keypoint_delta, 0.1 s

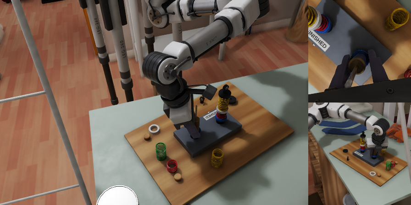R 70 561 452, 37 93 -3, -7 0 -100, 31. Base. Camera 624, -5 71 71, 100 8 0

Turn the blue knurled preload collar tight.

R505501518507500455473500477 B500500500
